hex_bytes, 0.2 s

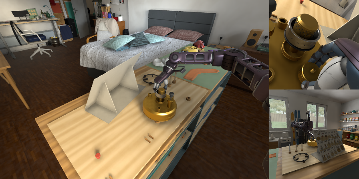R 150 455 621, 7 99 -15, -93 1 -37, 29, tips 12 19 104, 20 61 105, 6 61 105, -8 34 52, -18 33 47. Base. Camera 573, -1 58 82, 100 1 0

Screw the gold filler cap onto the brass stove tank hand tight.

8097FA80772E80DCAAD338008008008008008008008008008017FF7F37F68007EE800800800
